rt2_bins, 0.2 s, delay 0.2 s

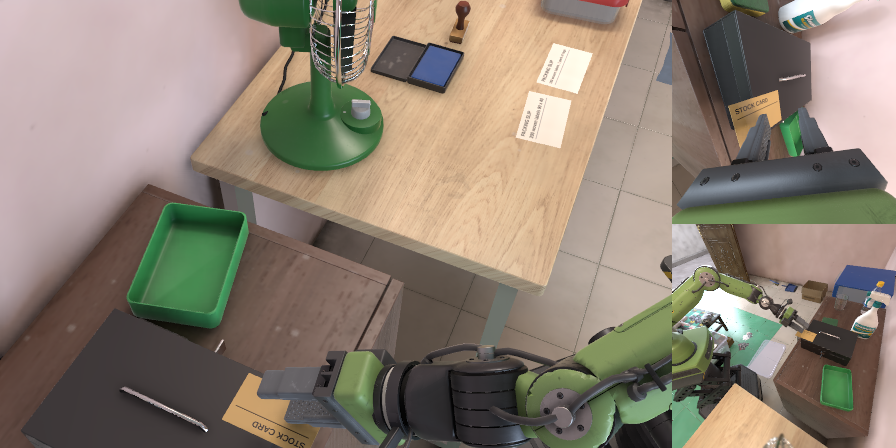R 660 -66 131, 69 -52 -51, 41 -30 86, 41. Camera 716 239 806, -21 -58 -79, -94 34 0

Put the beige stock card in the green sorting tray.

0 115 141 123 110 108 122 145
